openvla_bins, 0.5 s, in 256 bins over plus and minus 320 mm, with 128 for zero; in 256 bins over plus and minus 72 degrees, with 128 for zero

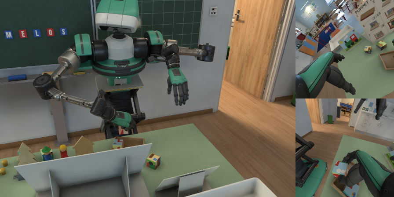R -119 138 1214, -7 63 77, 98 -9 16, 41, tips 15 18 124, 24 74 125, 6 74 125, -10 43 56, -22 42 51. L 122 -5 1172, -1 89 45, -28 -44 85, 96, tips 15 12 123, 21 -106 124, 4 -106 125, -13 -107 122, -28 -104 102. Camera 772, 1 -89 -45

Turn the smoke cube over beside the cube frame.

172 124 141 154 139 138 69 128 128 128 128 128 128 128 128 128 128 128 128 128 128 128 128 128 128 128 128 128 255 128 128 128 128 128 128 128 128 128 128 128 128 128 128 128
